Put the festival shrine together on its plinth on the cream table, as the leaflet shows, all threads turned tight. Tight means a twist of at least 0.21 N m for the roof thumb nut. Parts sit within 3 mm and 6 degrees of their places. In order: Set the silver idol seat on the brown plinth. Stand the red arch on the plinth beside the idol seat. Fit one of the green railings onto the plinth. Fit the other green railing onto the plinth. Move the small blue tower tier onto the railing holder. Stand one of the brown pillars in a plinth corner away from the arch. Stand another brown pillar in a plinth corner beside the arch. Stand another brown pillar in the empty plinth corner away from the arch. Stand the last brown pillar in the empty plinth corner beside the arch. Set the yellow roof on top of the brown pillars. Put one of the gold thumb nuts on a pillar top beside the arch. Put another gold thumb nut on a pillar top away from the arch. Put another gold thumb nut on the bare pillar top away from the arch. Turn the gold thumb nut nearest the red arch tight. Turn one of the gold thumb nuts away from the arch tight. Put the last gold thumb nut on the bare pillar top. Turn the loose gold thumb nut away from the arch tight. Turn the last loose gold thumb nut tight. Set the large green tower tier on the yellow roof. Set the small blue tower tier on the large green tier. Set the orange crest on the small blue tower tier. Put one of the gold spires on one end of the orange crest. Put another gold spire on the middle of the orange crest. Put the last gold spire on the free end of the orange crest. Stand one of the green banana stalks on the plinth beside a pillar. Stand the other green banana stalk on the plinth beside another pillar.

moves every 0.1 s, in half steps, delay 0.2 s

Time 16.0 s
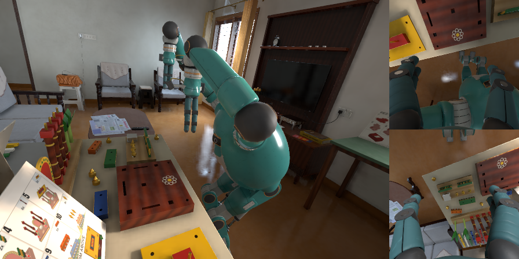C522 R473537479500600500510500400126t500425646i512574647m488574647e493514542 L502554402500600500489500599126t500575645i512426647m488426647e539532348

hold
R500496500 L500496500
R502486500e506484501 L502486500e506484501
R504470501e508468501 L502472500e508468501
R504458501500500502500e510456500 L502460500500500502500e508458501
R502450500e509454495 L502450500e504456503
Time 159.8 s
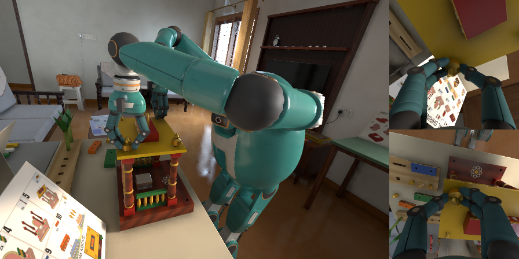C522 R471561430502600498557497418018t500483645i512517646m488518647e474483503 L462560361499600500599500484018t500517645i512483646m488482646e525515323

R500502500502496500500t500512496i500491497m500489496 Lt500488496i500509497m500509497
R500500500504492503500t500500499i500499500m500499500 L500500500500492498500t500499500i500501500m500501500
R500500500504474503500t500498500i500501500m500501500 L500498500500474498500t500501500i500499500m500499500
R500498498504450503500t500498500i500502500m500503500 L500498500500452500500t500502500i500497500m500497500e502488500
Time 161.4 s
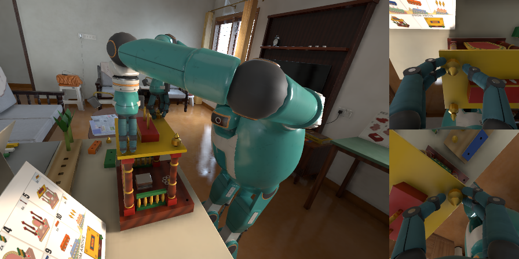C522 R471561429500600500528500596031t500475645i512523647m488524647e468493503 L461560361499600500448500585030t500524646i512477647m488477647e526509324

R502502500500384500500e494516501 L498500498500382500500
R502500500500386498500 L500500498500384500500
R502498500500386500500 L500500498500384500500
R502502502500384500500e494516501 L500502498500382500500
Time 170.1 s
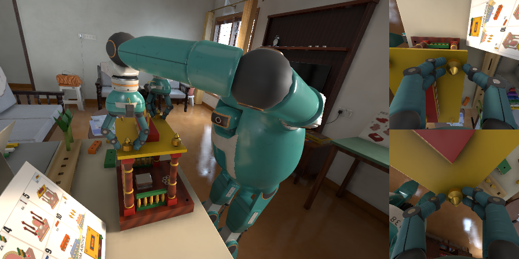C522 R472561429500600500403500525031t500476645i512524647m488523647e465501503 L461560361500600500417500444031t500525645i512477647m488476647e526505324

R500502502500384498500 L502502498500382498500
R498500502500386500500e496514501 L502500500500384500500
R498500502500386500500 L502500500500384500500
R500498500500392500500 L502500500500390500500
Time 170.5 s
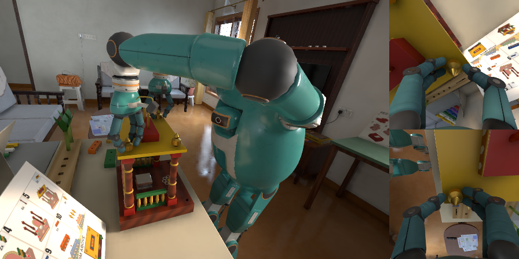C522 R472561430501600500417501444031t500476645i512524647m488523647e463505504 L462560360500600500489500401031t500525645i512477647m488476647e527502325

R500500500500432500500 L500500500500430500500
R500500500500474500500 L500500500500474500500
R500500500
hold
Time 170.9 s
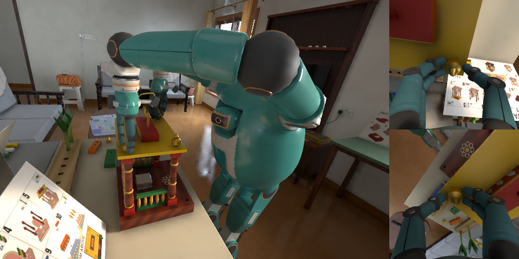C522 R471561430500600500466500406031t500476645i512524647m488523647e463508504 L462560361500600500550500413031t500525645i512477647m488476647e528500325

Rt500504500i500495500m500495500 Lt500496500i500504500m500504500
Ri500494500m500494500 Lt500495500i500505500m500505500
Rt500505500 Li500505500m500505500
Rt500505500i500494499m500494499 Lt500495500i500505500m500505500
Ri500499499m500499499 Lt500498500i500505500m500501500
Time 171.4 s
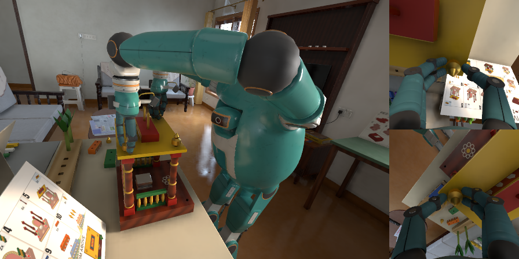C522 R471561430500600500466500406024t500479645i512520647m488520647e463508504 L462560361500600500550500414024t500521645i512480647m488480647e528500325

Rt500504498i500495498m500495498 Lt500496499i500504499m500504499
Rt500513495i500489496m500488496 Lt500487495i500510496m500510496
Rt500520490i500482493m500481493 Lt500479490i500516493m500517493
R500500500t500522490i500481493m500481493 Lt500477489i500517492m500518493
Rm500481493 Li500518492m500518493
Li500518493
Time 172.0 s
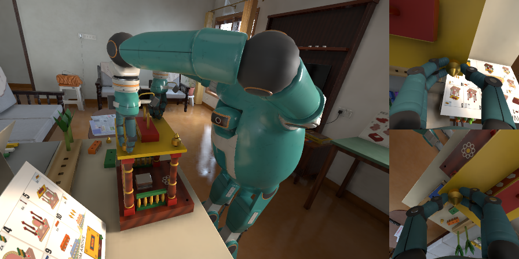C522 R471561430500600500466500406018t500482645i512516646m488517646e463508503 L462561360500600500550500414018t500518645i512483646m488482646e528500325

hold
R500500500500504500500 L500498500500502500500
R500500500500518500500 L500498500500516500500
R500500500500536500500e504488501 L500498500500536500500
R502500500500570500500 L500498500500568500500
R502500500500600500500 L498498500500596500500
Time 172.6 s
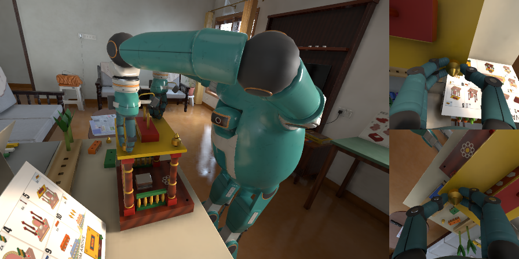C522 R471561430500600500454500411018t500482645i512516646m488517646e463507504 L462560360500600500539500408018t500518645i512483646m488482646e528501325

R502500498500612500500e504482499 L498498500500606500500
R502500498500616500500 L498498502500608500500e498506500
R502500498500618500500 L500498502500610500500
R500500498500618500500 L500498502500610500500
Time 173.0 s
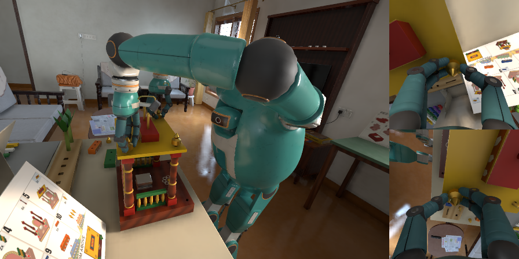C522 R472561429500600500408500460018t500482645i512516646m488517646e464503503 L462561360500600500476500403018t500518645i512483646m488482646e527503324

R500500498500616500500 L500500502500610500500
R500500498500614500500e506480499 L500500502500610500500
R500500498500616500500 L499498504500610500500
R498500500500618500500 L499498504500610500500
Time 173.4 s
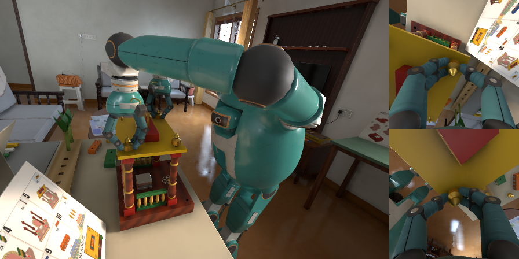C522 R472561429500600500410500544018t500482645i512516646m488517647e465500503 L461561360500600500413500451018t500518645i512483646m488483646e526506324

R498500500500616500500e508480499 L500500502500610500500
R498500500500618500500 L502500502502610500500
R500500500500616502500 L502500502500608500500
R500500500500618502500 L502500502500610500500
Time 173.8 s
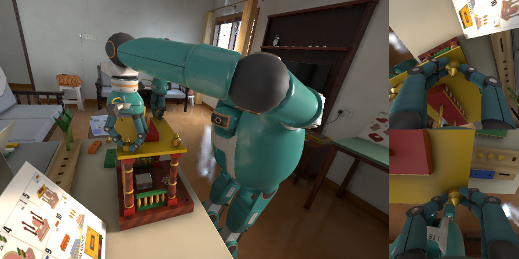C522 R471561429501600500475500597018t500482645i512516646m488517647e467496503 L461561361500600500405500530018t500518645i512483646m488483646e526509324

R498500500500616500500e510478500 L502500502500610500500e500502498
R498500500500616500500 L502500502502610500500
R500500502500616502500 L504500501502610500500
R500500502500616502500 L502500500500610500500
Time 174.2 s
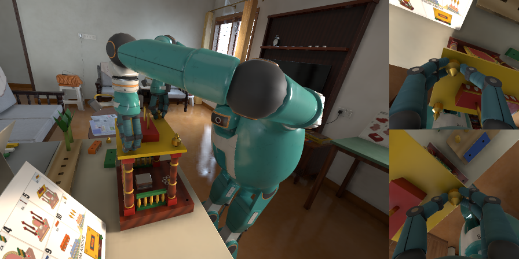C522 R471562429501600500567499575018t500482645i512516646m488517647e469491502 L462561361500600500466500594018t500518645i512483646m488483646e525510323

R500502502500618500500e512476498 L502500500500610500500
R500502502500616500500 L502500500500608500500
R500500502500616500500 L502500498500610500500
R500502502500616500500 L502500498500610500500
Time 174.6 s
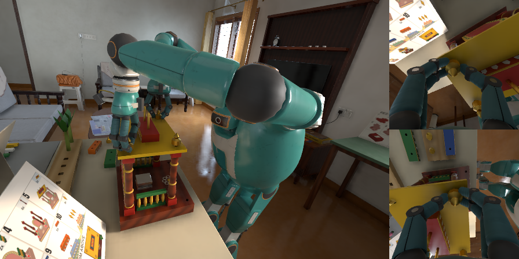C522 R471562429500600500600500509018t500482645i512516646m488517647e471487502 L462561361500600500535500594018t500518645i512483646m488483646e525512323

R500502502500616502500e513478496 L500500498500610500500
R502502502500608502500 L500500498500610500500
R502502500500570500500 L500500498500610500500
L500500498500602500500
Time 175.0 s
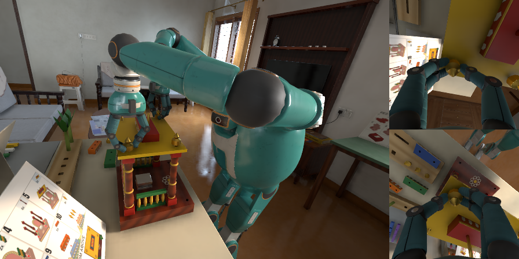C522 R471562430500600500572500431018t500482645i512516646m488517647e473483501 L462561361500600499592501538018t500518645i512483646m488483646e525514323

L500500498500564500500
hold
L500500500500504498500
hold
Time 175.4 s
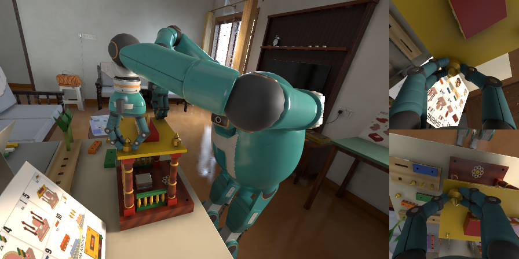C522 R471562429500600500556500417018t500482645i512516646m488517646e474482501 L462561361499600500598501480018t500518645i512483646m488482646e525515322

hold
Rt500517493i500488496m500486495 L500498500500498500500t500483493i500514495m500513496
R500500500500492500500t500506498i500496499m500495499 L500498500500492500500t500494498i500505499m500505499
R498500500500474500500t500499500i500501500m500501500 L500498500500474500500t500501500i500499500m500499500
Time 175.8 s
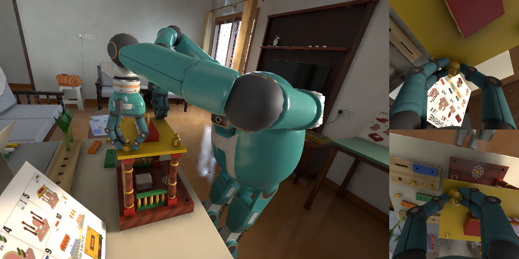C522 R471562429500600500556500417018t500482645i512516646m488517646e474482501 L462561361500600500598500480018t500518645i512483646m488482646e525515323

R498500500502452500500t500498500i500502500m500502500 L500498500500452500500t500502500i500498500m500498500
R498500500502424500500t500497500i500503500m500503500 L500500502500422500500t500503500i500497500m500497500
R500500498500402500500t500497500i500503500m500504500e491514503 L500500502500398500500t500503500i500497500m500497500e502486500
R500500500500392500500t500497500 L500500502500386500500i500497500
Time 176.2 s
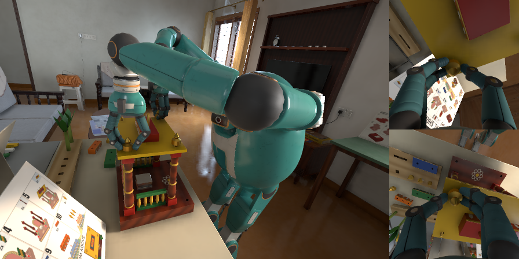C522 R471562429500600500581500441023t500479645i512519647m488520647e472485501 L462561361500600500599500516023t500521645i512481647m488480647e525515323

R500498498500392500500t500499500i500503500m500503500 L500498502500384500500
R498500498500390500500t500499500 L500498502500384500500
R498500498500390498500t500499500e491516503 L498500500500384500500
R500500498500390498500 L498500500500382500500
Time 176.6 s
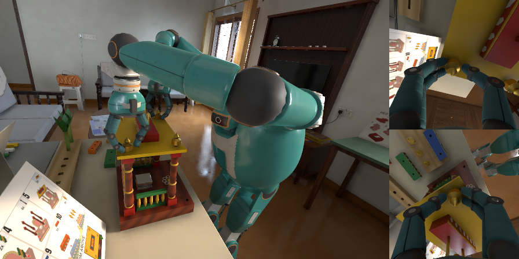C522 R471561429500600500600500507029t500477645i512522647m488523647e470489502 L462560361500600500562500578028t500523645i512478647m488478647e525512323

R502500498500390500500 L498500500500384500500i500499500
R502502500500392500500 L498502500500384500500t500501500
R502500500500392500500e494514501 L498500500500384500500m500499500
R502500498500392500500 L498498500500384500500
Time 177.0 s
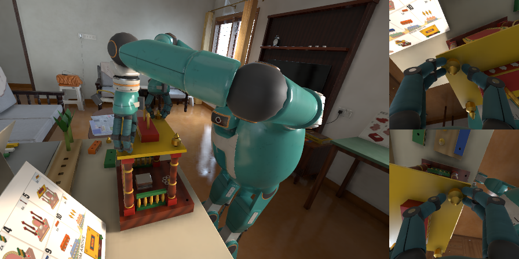C522 R471561429500600500563500578030t500476645i512523647m488524647e468493503 L462561361500600500481500598028t500523645i512478647m488477647e525511323

R502500498500390500500 L498500498500384500500t500501500e502484502
R502502500500390500500 L498502498500384500500
R502500500500392500500e495512505 L498500498500384500500
R502498500500392498500 L500498498500384500500
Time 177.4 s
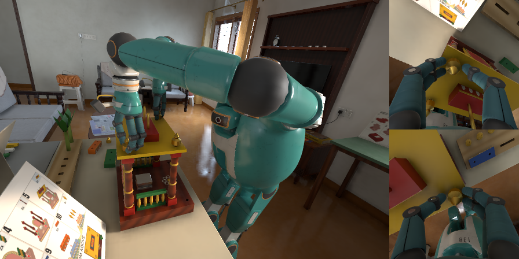C522 R471562429500600500487500599030t500476645i512523647m488524647e466497503 L461561361500600500413500549030t500524645i512477647m488477647e526508324

R502500500500390498500 L500500498500384500500
R500502502500390500500 L500502498500384500500
R500500502500392500500e495514503 L500500498500384500500
R500500502500390500500 L502498498500382500500
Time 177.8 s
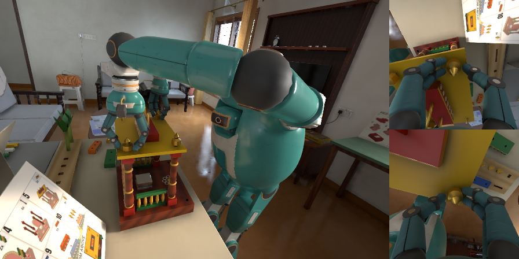C522 R472562429500600500414500551030t500476645i512523647m488524647e465500503 L461561361500600500410499457031t500524645i512477647m488477647e526506324

R502500500500390500500 L502500498500384500500
R500502502500390500500e496514501 L502502500500384500500
R500500502500390498500 L502500500500392500500
R500498502500390498500 L500498500500430500500
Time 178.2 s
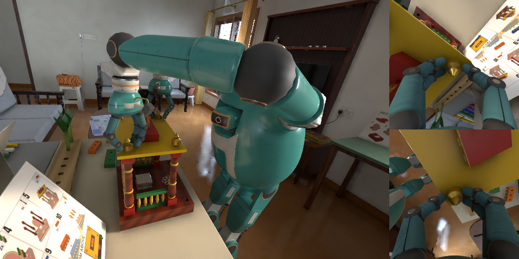C522 R472562429500600500402500482030t500476645i512523647m488524647e464504503 L462561360500600499464499407031t500524645i512477647m488477647e527504324

R500500502500400500500 L500500500
R498500500500436500500e498506500
R498502500500476500500 L500500500502500500500
R500500500
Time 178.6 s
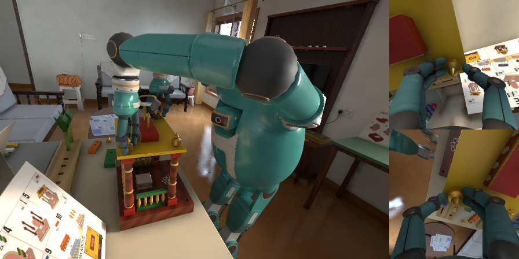C522 R472562430501600500442500418030t500476645i512523647m488524647e463507504 L462561361500600499505499400031t500524645i512477647m488477647e527503325

L500500500500500500500
Rt500503501i500495500m500495500 L500500500t500496500i500505500m500504500e502492502
Rt500504501m500494500 Li500506500m500505500
Rt500505500i500495500 Lt500496500m500505500
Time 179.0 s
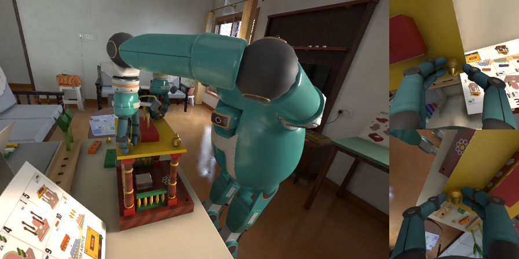C522 R472562430500600500444500417030t500476645i512523647m488524647e463506504 L462561361500600500505500400030t500524645i512477647m488477647e527502325

Rt500506500i500494500m500494500 Lt500496500i500506500m500505500
Rt500506500i500499500m500499500 Lt500496500i500501500m500505500
R500500500t500505498i500496498m500495498 Lt500496499i500504499m500503499
Rt500513494i500489496m500488495 Lt500488495i500511496m500510496
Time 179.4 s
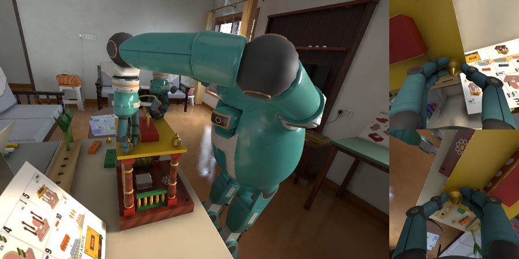C522 R472561430500600500444500417021t500481646i512519647m488519648e463506504 L462560361500600500505500400021t500520646i512482647m488482647e527502325

Rt500521489i500482492m500481492 Lt500480491i500517493m500516493
Rt500523489i500481492m500480492 Lt500478489i500518492m500518492
Lt500478490i500518493m500518493
Ri500482493 Li500518493
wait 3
R500498498500502500500 L500500500500504500500
R500498498500516500500 L500500500500518500500
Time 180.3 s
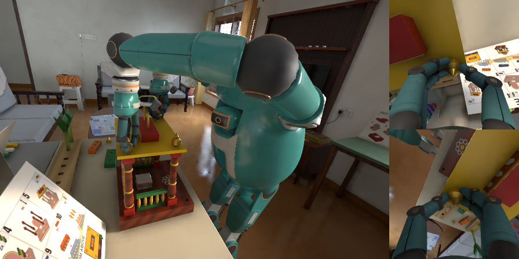C522 R472562430500600500444500417018t500482645i512517646m488517646e463506504 L462561360500600500505500400018t500518645i512484646m488483646e527502325

R500498498500538500500 L500500500500536500500
R500500498500568500500 L500500500500570500500
R500500498500594500500e505484497 L498500500500598500500
R500498498500606500500 L498500502500612500500
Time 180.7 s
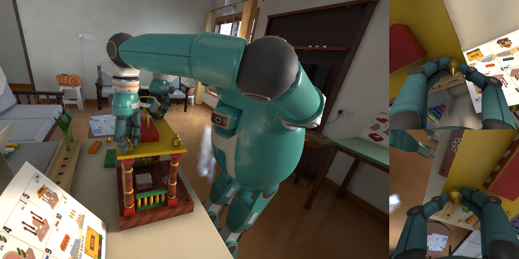C522 R472562429500600500417500444018t500482645i512517646m488517646e463506503 L462561360500600500466500406018t500518645i512484646m488483646e527503324

R500500498500610500500 L498500502500614500500
R500500498500610500500e506480499 L500500502500616500500
R500500498500610500500 L500500502500618500500
R500500498500610500500 L499500504500616500500
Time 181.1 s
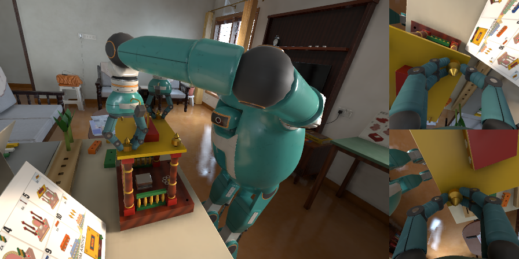C522 R472562429500600500402500521018t500482645i512517646m488517646e464502503 L461561361500600500407500463018t500518645i512484646m488483646e526506324

R500500498500610500500 L499500504500614502500
R498500500500610500500e509480497 L501500504500616502500e500504498
R498500500500610500500 L502500500500616500500
R498500500500610502500 L502500502500614500500
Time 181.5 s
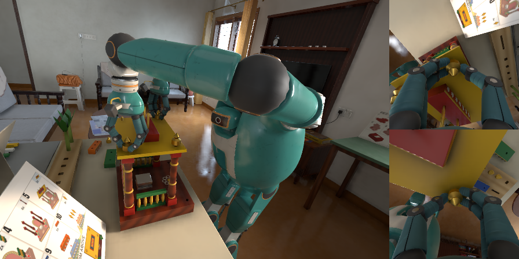C522 R471562429501600500440500580018t500482645i512517646m488517646e466498503 L461561361500600500407500537018t500518645i512484646m488483646e526508324

R498500500500610500500 L502500502500616500500
R500500500500612500500e508480499 L502500500500618500500
R500500500500610500500 L502500500500616500500
R500500500500610500500 L502500500500616500500
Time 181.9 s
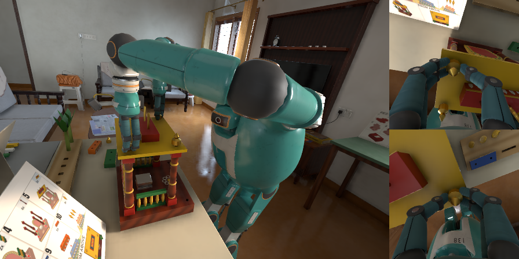C522 R471562429501600500518500598018t500482645i512517646m488517646e467495503 L462561361500600500466500594018t500518645i512484646m488483646e525511323

R498500502500610500500e509482497 L504502501500614500500
R500500502500610500500 L504502501502616500500
R500500502500610500500 L504500499500610500500
R500500502500610500500e511478494 L502502500500570500500
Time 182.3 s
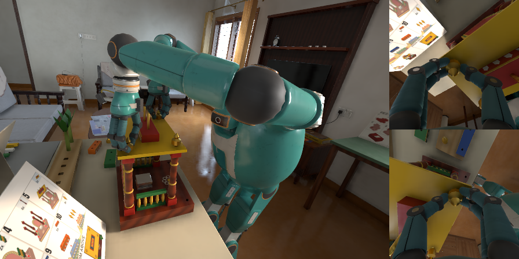C522 R471562429501600500589500545018t500482645i512517646m488517646e469491502 L462561361499600500558500581018t500518645i512484646m488483646e525513323

R500500502500602500500 L502502500500526498500
R502500500500566500500
R500500500
hold
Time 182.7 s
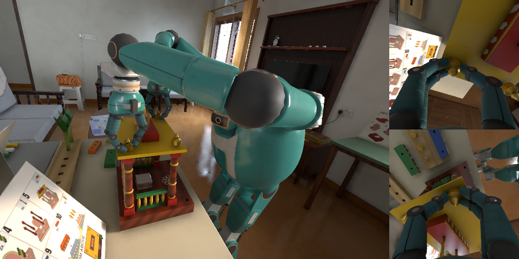C522 R471562429501600500599499490018t500482645i512517646m488517646e471487502 L462561361500600500573500568018t500518645i512484647m488483646e525514323

hold
R500500500502524500500 L502502498500522500500
R500500500502546500500 L502502498500546500500e502496498
R500500498500556502500 L502502498500558500500
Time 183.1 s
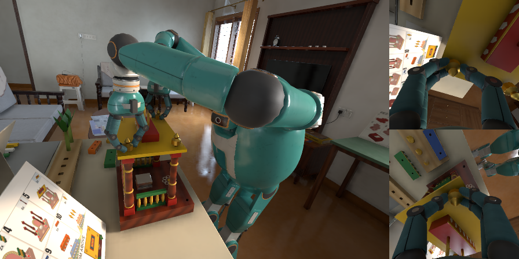C522 R471562429501600501597499477017t500482645i512516646m488518646e471487502 L462561361500600499580501560018t500518645i512483647m488484646e525514323

R500500498500556502500 L502500500500556500500
R500500498500538500500i500485494 L502500502500536498500i500521491m500514494
hold
hold
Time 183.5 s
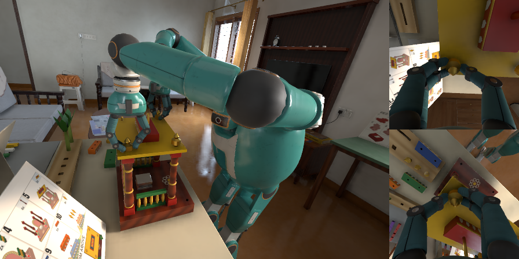C522 R471562430501600501587500450017t500482645i512515646m488518646e472485502 L462561361500600499594501534017t500518645i512482647m488485646e525514322

R498500498498524502500 L501502504502526500500
R498500498498546502500 L502502502502546500500
R499500496498546500500i500488495m500479492 L499500504500544500500
R497500495500534500500e505490493 L499500506500532500500i500525490m500512496
